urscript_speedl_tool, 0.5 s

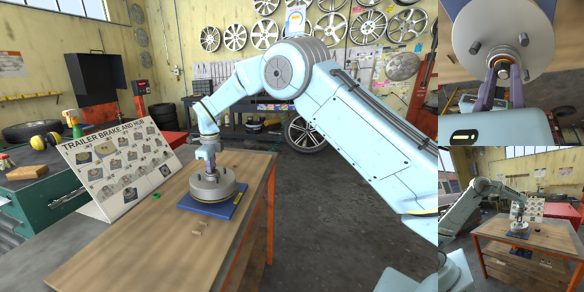R -47 314 636, 0 100 0, 36 0 93, 22. Base. Camera 451, -3 36 93, 100 8 0

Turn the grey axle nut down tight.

speedl(in_tool([-0.003, 0.002, 0.000, 0.00, 0.00, 0.24]), a=5)
rq_move(123)
set_base([0.000, 0.000, 0.000])
